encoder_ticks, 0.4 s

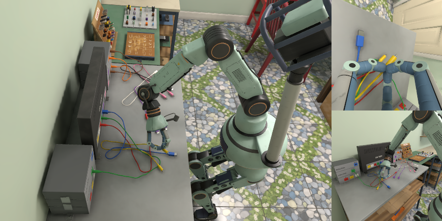R joints -4 22 109 -135 -65 83, 370 187 81, -28 63 -72, 41 76 50, 1, tips 0 -10 132, 6 3 130, -7 6 133. Torso joints 171. Base. Camera 481 931 1123, -9 -68 -73, -100 4 9
2007,2296,3288,511,1311,2998,1,0,-10,132,6,3,130,-7,6,133,171,0,0,2048

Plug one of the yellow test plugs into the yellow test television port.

2060,2267,3384,711,1359,2910,0,0,-4,129,2,1,127,1,0,126,171,0,0,2048
